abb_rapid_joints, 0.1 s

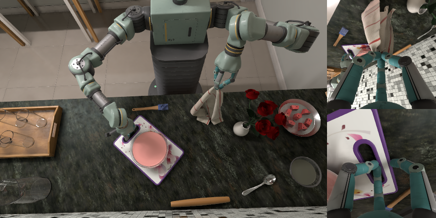R joints 92 44 -102 88 -118 96 13, 545 -292 926, -1 -1 -100, -100 -2 1, 19, tips 0 -16 143, 21 17 146, -6 -8 141. L joints 114 40 -72 118 -120 122 120, 441 139 1226, 38 -14 -92, 19 98 -8, 0, tips 0 8 147, 7 -4 147, -7 -5 147. Torso joints 384. Base. Camera 793 -67 1899, -36 -3 -93, 2 100 -4
T_ROB_R: MoveAbsJ [92.2,44.4,-101.8,87.6,-117.7,96.4,12.6], vmax, fine, tool0;
T_ROB_R: g_MoveTo 19.4;
T_ROB_R: Set_thumb [0.0,-15.8,143.3];
T_ROB_R: Set_index [21.1,17.5,145.9];
T_ROB_R: Set_middle [-6.0,-7.9,141.3];
T_ROB_L: MoveAbsJ [113.7,40.2,-71.5,118.1,-120.1,121.6,119.9], vmax, fine, tool0;
T_ROB_L: g_MoveTo 0.5;
T_ROB_L: Set_thumb [0.0,8.1,147.3];
T_ROB_L: Set_index [7.5,-3.8,147.2];
T_ROB_L: Set_middle [-6.8,-4.7,147.5];
Set_torso [384.0];
Set_base [0.0,0.0,0.0];

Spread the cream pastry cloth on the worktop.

T_ROB_R: MoveAbsJ [91.2,41.5,-100.6,87.3,-117.9,96.1,17.7], vmax, fine, tool0;
T_ROB_R: g_MoveTo 4.4;
T_ROB_R: Set_thumb [0.0,-0.3,134.3];
T_ROB_R: Set_index [-8.4,-5.0,126.4];
T_ROB_R: Set_middle [19.5,-10.9,123.8];
T_ROB_L: MoveAbsJ [117.4,41.0,-69.2,116.8,-120.2,121.1,118.0], vmax, fine, tool0;
T_ROB_L: g_MoveTo 35.8;
T_ROB_L: Set_thumb [0.0,-18.6,128.7];
T_ROB_L: Set_index [-25.2,14.7,118.6];
T_ROB_L: Set_middle [25.9,15.1,118.2];
Set_base [-0.1,-0.1,0.0];
